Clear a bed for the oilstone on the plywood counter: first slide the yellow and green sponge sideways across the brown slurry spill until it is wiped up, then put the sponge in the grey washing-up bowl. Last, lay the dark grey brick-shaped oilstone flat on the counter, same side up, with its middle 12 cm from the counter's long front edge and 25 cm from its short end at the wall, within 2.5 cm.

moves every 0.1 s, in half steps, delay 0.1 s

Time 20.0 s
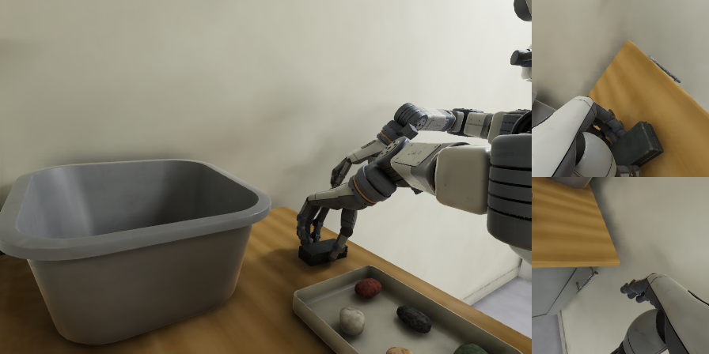C515 R563556443500600499402500521096t515488623i521606624m504606625r487607622l472604602e646510475 L529566382474596492554507416035t516487625i520438625m503436626r487436622l472442609e551513297

L490494501
L482494503
L480498505
L484502503
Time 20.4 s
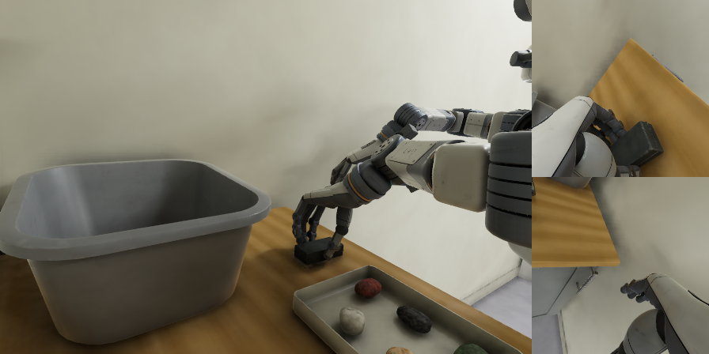C515 R563556443500600499402500521096t515488623i521606624m504606625r487607622l472604602e646510475 L527566382474596491554507416035t516487625i520438625m503436626r487436622l472442609e551512297

L490506501
hold
hold
hold
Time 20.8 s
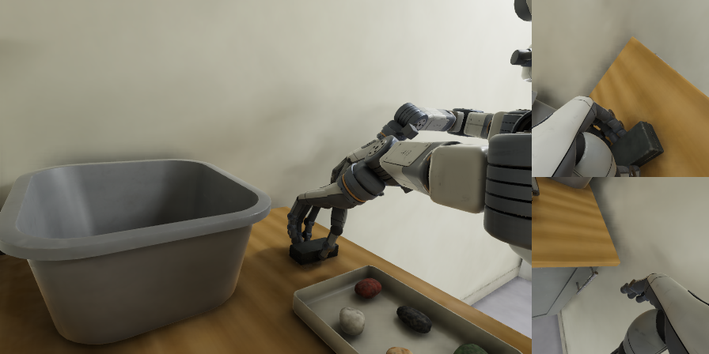C515 R563556443500600499402500521096t515488623i521606624m504606625r487607622l472604602e646510475 L525566382474596492553507416035t516487625i520438625m503436626r487437622l472442609e550513297

Lt499488499i500507498m501505498
Lt500499500i500500501m500501500
Lt500502500i500498500m500498500r500498500l500498500
Lt500503500i500496500m500495500r500495500l500495500
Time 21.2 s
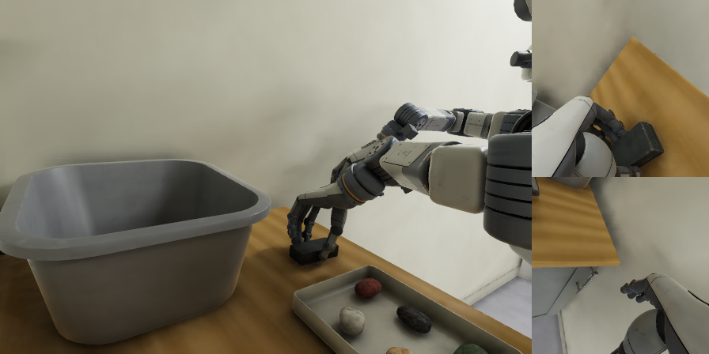C515 R563556443500600499402500521096t515488623i521606624m504606625r487607622l472604602e646510475 L525566382474596492554507416038t516489625i520437626m504436626r487437622l472441609e550513297

Lt500508499i500485499m500489499r500486500l500485500
L500502500t499505499i500484499m500486499l499484501
Lt499498500i500489500m500490500r500490500l500487500
Lt499492500i501497500l501490499
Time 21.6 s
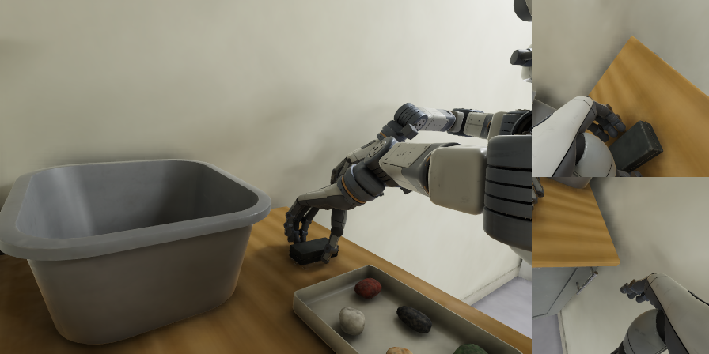C515 R563556443500600499402500521096t515488623i521606624m504606625r487607622l472604602e646510475 L525567382474596491554507416057t516495624i520422625m504423625r487423622l472426610e550513297

L500496500t500505500i501486500m500486500r500485500l501484498
L500490500r500486500
L500480500t500508500i500490500
L500466500
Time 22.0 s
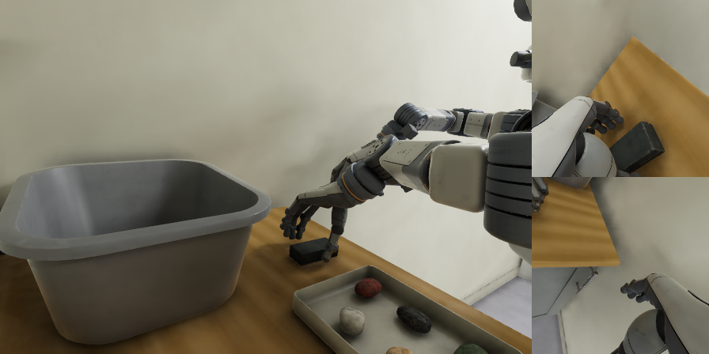C515 R563556443500600499402500521096t515488623i521606624m504606625r487607622l472604602e646510475 L525565382474596492554507416074t515497624i521408625m504409625r487409622l472409608e550513297

L500452500t500509500i500492500m500491500r500491500l500491496
L498436502t500514499i500490500m500486500r500489500l500488495
L498430502i500492499l499490495e502454498
L500424502i500494499r500493500
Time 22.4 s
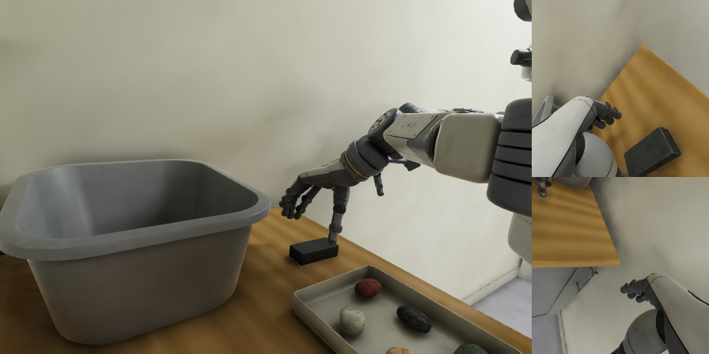C515 R563556443500600499402500521096t515488623i521606624m504606625r487607622l472604602e646510475 L525554382474596492553507416096t515509624i521398625m503397625r487398622l472398604e551508297

L500436500
L500458500
L500476500
hold
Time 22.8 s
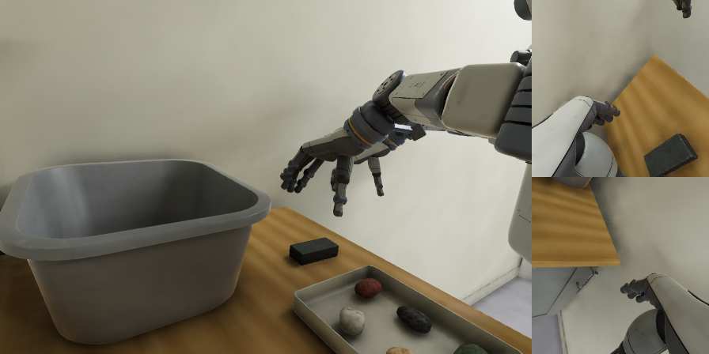C515 R563556443500600499402500521096t515488623i521606624m504606625r487607622l472604602e646509475 L525542382474596492553507416096t515513623i521394624m503394625r487393622l472398604e551500297

hold
L498500500
hold
hold
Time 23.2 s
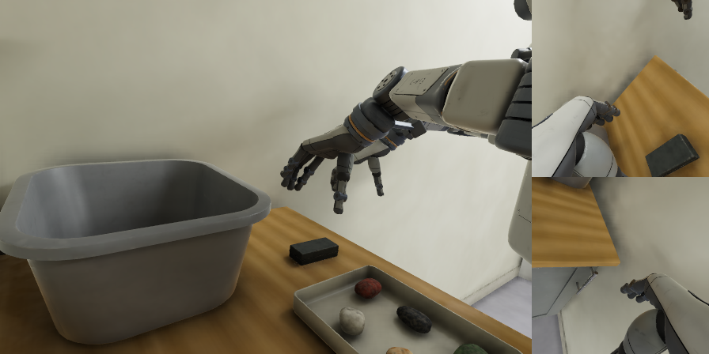C515 R563556443500600499402500521096t515488623i521606624m504606625r487607622l472604602e646509475 L525542382474596491553507416096t515513623i521394624m503394625r487393622l472398604e551499297

hold
hold
hold
hold
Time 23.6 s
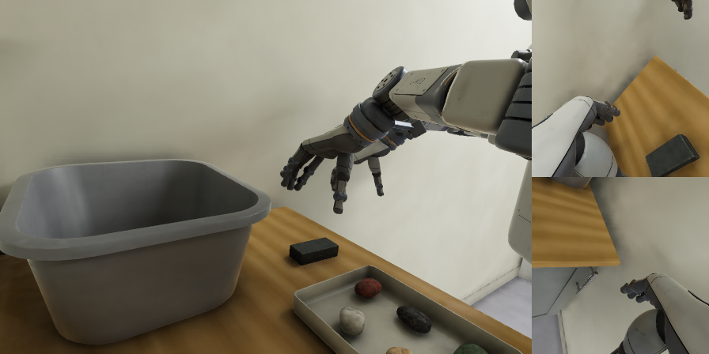C515 R563556443500600499402500521096t515488623i521606624m504606625r487607622l472604602e646509475 L525542382474596492553507416096t515513623i521394624m503394625r487393622l472398604e551499297

hold
hold
hold
hold
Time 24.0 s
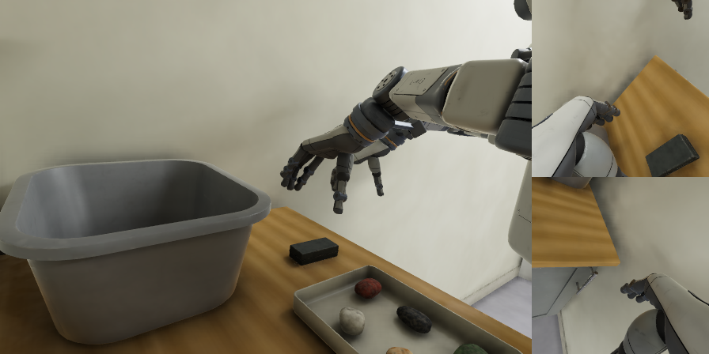C515 R563556443500600499402500521096t515488623i521606624m504606625r487607622l472604602e646509475 L525542382474596492553507416096t515513623i521394624m503394625r487393622l472398604e551499297

hold
hold
hold
hold
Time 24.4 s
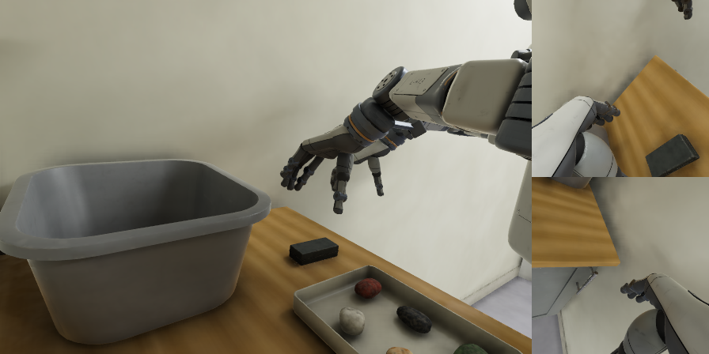C515 R563556443500600499402500521096t515488623i521606624m504606625r487607622l472604602e646509475 L525542382474596491553507416096t515513623i521394624m503394625r487393622l472398604e551499297

hold
hold
hold
hold
